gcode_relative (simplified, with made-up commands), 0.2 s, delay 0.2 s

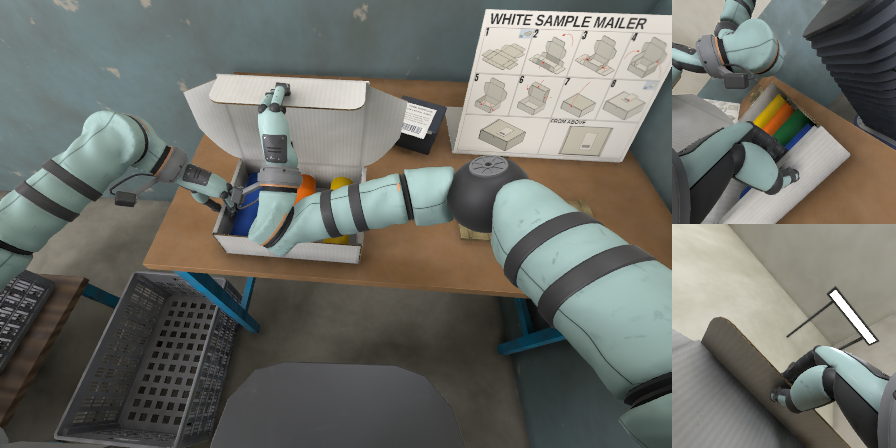R 540 102 1062, 100 -6 -1, 1 0 100, 0, tips 13 35 104, 18 44 106, 4 45 104. L 457 233 865, 0 -7 -100, 2 100 -7, 4, tips 12 -31 104, 17 -46 105, 4 -47 105. Base. Head 2 50. Camera 141 4 1335, 53 2 -85, 3 -100 0

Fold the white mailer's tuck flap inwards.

T1 G91 G1 X2.9 Y-0.4 Z-5.3 A0.1 B-0.8 C0.0 S0.0
T2 G91 G1 X0.0 Y0.0 Z0.0 A0.0 B0.0 C0.0 S0.0
T2 M100 (thumb) 1.1 -0.1 -0.1
